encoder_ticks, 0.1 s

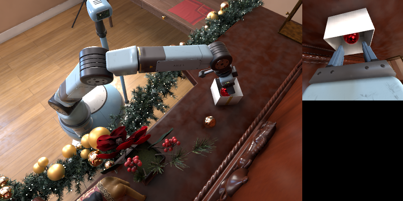R joints -63 33 37 68 -23 55 7, 219 833 85, -1 50 -87, -100 -3 0, 56. Camera 729 466 808, -52 1 -86, 2 100 0
1326,2425,2469,2821,1791,2677,2127,56

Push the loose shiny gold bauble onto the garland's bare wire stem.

1332,2415,2475,2795,1800,2711,2113,67
